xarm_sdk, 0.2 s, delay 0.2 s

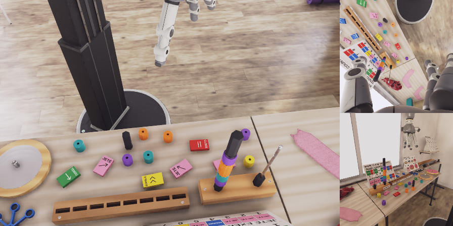R 482 -251 496, 0 0 -100, 0 100 0, 152, tips 0 -93 176, 30 125 157, 0 90 178, -30 125 157. Base. Camera 706 -735 896, -27 53 -80, 89 46 0
arm.set_servo_cartesian([482.3, -251.1, 495.8, 180.0, 0.1, -180.0])
arm.set_gripper_position(850)
arm.move_thumb(0.0, -92.6, 175.9)
arm.move_index(30.3, 124.6, 156.8)
arm.move_middle(0.0, 90.2, 178.2)
arm.move_ring(-30.3, 124.6, 156.8)
base.move(0.0, 0.0, 0.0)

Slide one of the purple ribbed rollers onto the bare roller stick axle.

arm.set_servo_cartesian([481.6, -251.3, 496.3, 180.0, 0.0, -179.9])
arm.move_thumb(0.0, -92.3, 176.1)
arm.move_index(30.3, 124.3, 157.2)
arm.move_ring(-30.3, 124.3, 157.2)
base.move(85.5, 0.0, 0.0)
